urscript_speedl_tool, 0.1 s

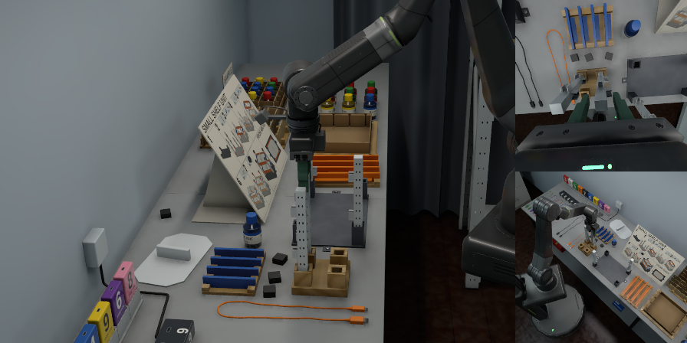R 64 707 1465, 0 100 0, 16 0 99, 44. Base. Camera 936, -2 42 91, 100 5 0

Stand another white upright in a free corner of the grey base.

speedl(in_tool([0.000, 0.000, 0.000, 0.00, 0.00, 0.00]), a=5)
rq_move(247)
set_base([0.000, 0.000, 0.00])
